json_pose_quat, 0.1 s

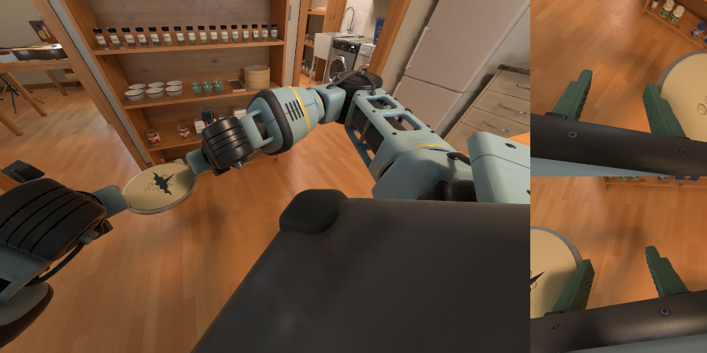R 540 -285 142, 71 -20 -67, -26 -97 1, 60. L 598 -46 141, 73 -13 -68, -19 -98 -2, 59. Base. Head -54 44. Camera 187 -68 455, 42 -59 -69, -81 -58 0
{"right": {"position": [0.540, -0.285, 0.142], "rotation": [0.057, 0.907, -0.116, 0.400], "gripper": 0.060}, "left": {"position": [0.598, -0.046, 0.141], "rotation": [0.031, 0.911, -0.092, 0.401], "gripper": 0.059}, "base": [0.000, 0.000, 0.000], "head": [-0.950, 0.764]}

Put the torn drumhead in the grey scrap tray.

{"right": {"position": [0.541, -0.275, 0.144], "rotation": [0.043, 0.908, -0.109, 0.403], "gripper": 0.062}, "left": {"position": [0.593, -0.056, 0.142], "rotation": [0.046, 0.910, -0.100, 0.401], "gripper": 0.062}, "base": [0.001, -0.001, -0.002]}
